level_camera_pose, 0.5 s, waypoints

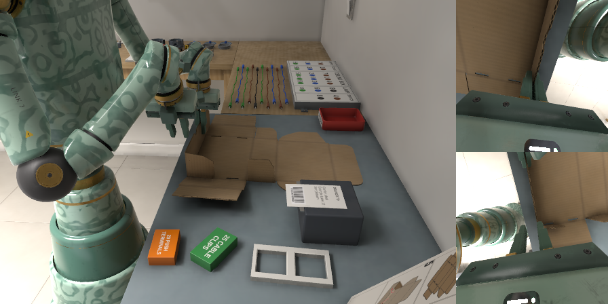R -125 391 777, 6 92 39, 99 -1 -12, 22. L -87 471 952, 0 100 -1, -99 0 14, 3. Base. Camera 518, -1 50 87, 100 2 0
R469598444506592539599499488022 L478618488500600499401500514003 B500500500

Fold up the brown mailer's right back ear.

R476611465507588546599498487033 L478618488500600500401500514000
